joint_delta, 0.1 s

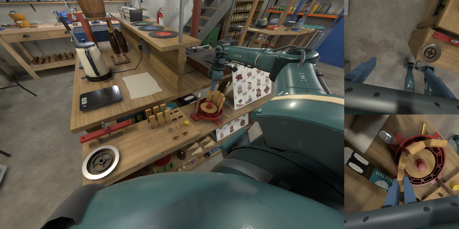R joints 97 72 -108 61 -82 81 -60, 451 -600 157, 0 0 -100, -74 68 0, 11. L joints 132 49 -115 80 -65 103 -152, 482 332 409, 0 0 -100, 0 -100 0, 110. Torso joints 367. Base. Head -35 46. Camera 95 -46 556, 56 -40 -72, -58 -82 0

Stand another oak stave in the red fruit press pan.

R493500500500502491499489 B500500500
